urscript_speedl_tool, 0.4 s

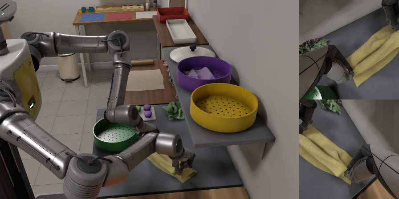R 102 889 849, -7 100 -5, 70 8 71, 0, tips 17 43 133, 18 59 135, 7 48 67, -11 46 60. L -24 891 1000, -6 100 -5, -83 -8 -56, 0, tips 18 -44 133, 18 -59 134, 7 -48 67, -11 -47 60. Base. Camera 919, -1 54 84, 100 3 0

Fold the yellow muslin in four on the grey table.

speedl(in_tool([0.000, 0.000, 0.000, 0.00, 0.00, 0.00]), a=5) # right
rq_move(254) # right
set_thumb([0.000, 0.000, 0.000]) # right
set_index([0.000, 0.000, 0.000]) # right
set_middle([0.000, 0.000, 0.000]) # right
set_ring([0.000, 0.000, 0.000]) # right
speedl(in_tool([0.001, 0.000, -0.003, 0.00, 0.00, 0.00]), a=5) # left
rq_move(254) # left
set_thumb([0.000, 0.000, 0.002]) # left
set_index([0.000, 0.000, 0.000]) # left
set_middle([0.000, 0.000, 0.000]) # left
set_ring([0.000, 0.000, 0.000]) # left
set_base([0.000, 0.000, 0.000])
